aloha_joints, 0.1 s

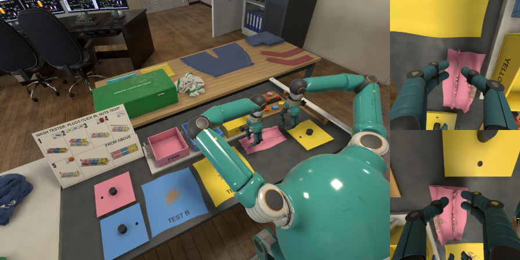R joints 122 81 -72 123 108 -92 -109, 427 -196 83, -1 0 -100, -100 0 1, 22, tips 0 -20 146, 12 19 147, -12 19 146. L joints 139 51 -88 110 -69 82 86, 429 20 80, -1 0 -100, 100 0 -1, 22, tips 0 20 146, 12 -19 147, -12 -19 146. Torso joints 336. Base. Camera -79 500 850, 66 -24 -71, -42 -90 -9
[2.431, 0.884, -1.531, 1.915, -1.197, 1.426, 1.505, 0.18, 0.000, 0.020, 0.146, 0.012, -0.019, 0.147, -0.012, -0.019, 0.146, 2.128, 1.405, -1.255, 2.147, 1.885, -1.613, -1.899, 0.18, 0.000, -0.020, 0.146, 0.012, 0.019, 0.147, -0.012, 0.019, 0.146, 0.336, 0.000, 0.000, 0.000]

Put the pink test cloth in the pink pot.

[2.428, 0.874, -1.526, 1.905, -1.199, 1.430, 1.471, 0.18, 0.000, 0.021, 0.146, 0.012, -0.019, 0.147, -0.012, -0.018, 0.147, 2.126, 1.408, -1.254, 2.145, 1.884, -1.614, -1.904, 0.18, 0.000, -0.020, 0.145, 0.012, 0.019, 0.147, -0.012, 0.020, 0.147, 0.336, 0.000, 0.000, 0.000]
